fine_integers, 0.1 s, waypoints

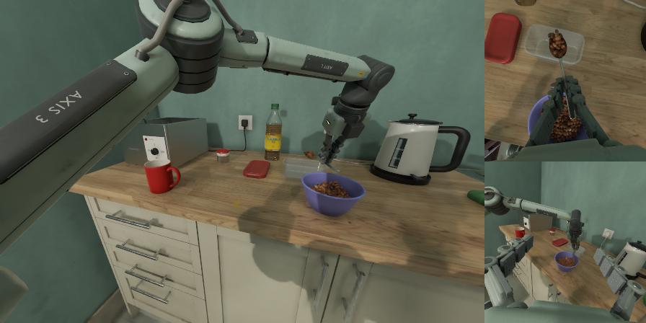R 362 -223 1235, 76 64 -7, 64 -77 -6, 116. L 688 -80 1030, 48 9 -87, 37 -92 11, 8. Head 17 20. Camera 157 27 1188, 90 28 -34, 30 -95 0
36217,-22325,123484,-18873,-6316,-17230,11600,68809,-7955,102999,29691,6141,7977,796,3023,3452

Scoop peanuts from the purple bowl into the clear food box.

36199,-22266,123389,-18851,-6331,-17224,11600,69930,-7878,102977,29253,6774,6105,0,3110,3478
